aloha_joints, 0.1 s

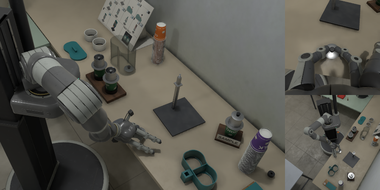R joints 49 64 23 139 -44 -43 61, 450 66 31, 51 58 -64, 77 -64 2, 15, tips 0 -21 176, 30 124 157, 0 17 179, -30 125 157. Torso joints 789. Base. Camera 530 -823 1217, -6 69 -73, 99 15 6
[0.863, 1.113, 0.404, 2.434, -0.770, -0.755, 1.064, 0.10, 0.000, -0.021, 0.176, 0.030, 0.124, 0.157, 0.000, 0.017, 0.179, -0.030, 0.125, 0.157, 0.789, 0.000, 0.000, 0.000]

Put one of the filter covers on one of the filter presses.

[0.860, 1.114, 0.405, 2.434, -0.764, -0.757, 1.061, 0.00, 0.000, -0.019, 0.175, 0.030, 0.117, 0.163, 0.000, 0.012, 0.177, -0.030, 0.118, 0.163, 0.789, 0.000, 0.000, 0.000]
